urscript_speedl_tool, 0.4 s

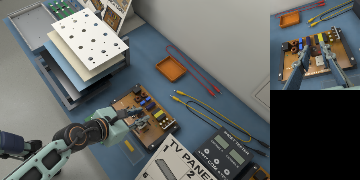R 18 658 297, 61 61 50, 62 1 -78, 27. Base. Camera 754, 0 85 52, 100 0 0

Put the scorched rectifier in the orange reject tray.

speedl(in_tool([0.122, -0.085, 0.116, 0.10, -0.02, -0.10]), a=5)
rq_move(228)
set_base([0.000, 0.000, 0.000])
